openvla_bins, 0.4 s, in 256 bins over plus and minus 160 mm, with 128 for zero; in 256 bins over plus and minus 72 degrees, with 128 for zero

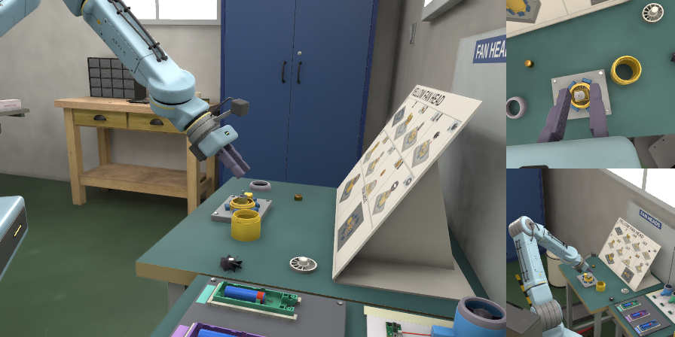R -28 4 724, 65 76 3, -25 25 -94, 27. Base. Camera 298, 3 -96 -27

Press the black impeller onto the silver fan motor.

125 136 59 129 126 131 162 128 128 128
